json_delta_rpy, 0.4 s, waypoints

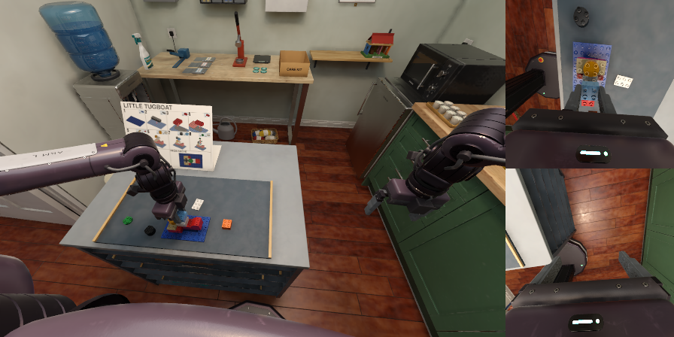R 439 -335 206, 0 0 -100, 0 -100 0, 110. L 382 302 110, 0 0 -100, 100 6 0, 30. Base. Camera 133 12 671, 66 10 -75, 16 -99 0

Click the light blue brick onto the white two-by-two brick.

{"right": {"position": {"x": 0.0, "y": 0.2, "z": 0.1}, "rotation": {"roll": 0.1, "pitch": 0.0, "yaw": 0.0}}, "left": {"position": {"x": -0.1, "y": 1.0, "z": -5.2}, "grip": 0.00}}
